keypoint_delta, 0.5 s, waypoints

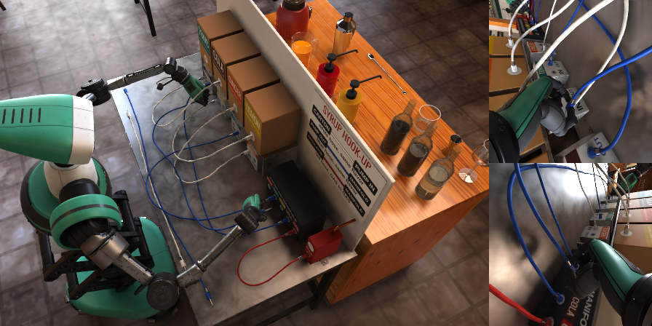R 62 1315 659, 60 78 18, -45 15 88, 2, tips 18 35 106, 18 60 109, 7 45 62, -10 43 56, -22 42 50. L -180 1305 1225, 46 78 42, -49 -17 86, 3, tips 17 -35 107, 18 -59 108, 7 -46 63, -10 -44 55, -22 -42 50. Base. Camera 2192, 0 83 56, 100 0 0

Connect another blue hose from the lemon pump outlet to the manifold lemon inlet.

R525522513486511499489510491t502513492i502489494m500500500r500500500l500500500 L528519453508497500500498506t504482489i503515490m500500500r500500501l500500500 B500500500
